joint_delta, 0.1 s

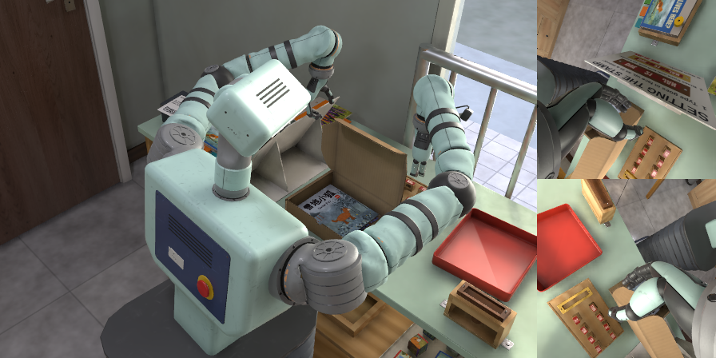R joints 98 28 -62 59 135 -128 -100, 602 -49 248, 53 19 -83, -79 -23 -56, 46, tips 13 10 104, 18 68 105, 4 68 105. L joints 81 57 -47 76 140 -140 -105, 589 286 249, 54 -15 -83, 81 -18 56, 37, tips 13 -14 104, 17 -64 105, 3 -64 106. Torso joints 228. Base. Camera -442 -666 1139, 51 58 -63, 75 -66 0

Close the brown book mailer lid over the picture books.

R492491502497486507491498t500501500i500499500m500498500 L490494504506486509499499t501500500i500500500m500500500 B500500500
